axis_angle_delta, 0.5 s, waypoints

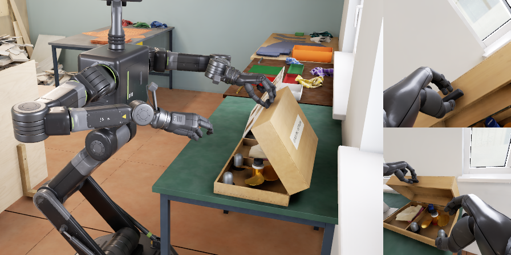R 401 -220 1041, 18 71 -68, 97 0 26, 60, tips 15 9 124, 24 84 125, 6 84 125, -10 40 66, -21 39 59. L 586 33 1091, 60 -1 -80, -80 2 -60, 17, tips 15 -31 124, 23 -63 126, 6 -63 126, -10 -40 66, -21 -39 60. Base. Camera 773 -1472 1556, -28 89 -36, 95 31 2

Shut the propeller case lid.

right position: 0.1 0.0 0.0; rotation: -0.02 -1.00 -0.07 0.1; gripper: 6.0; thumb: 0.0 0.0 0.0; middle: 0.0 0.0 0.0; ring: 0.0 0.0 0.0; little: 0.0 0.0 -0.1
left position: -0.4 0.1 -0.2; rotation: 0.02 -1.00 -0.01 1.8; gripper: 1.8; thumb: 0.0 0.0 0.1; index: 0.0 -0.1 -0.1; middle: 0.0 0.1 0.0; ring: 0.0 0.0 0.0; little: 0.0 0.0 0.0
base: 0.0 0.0 0.0
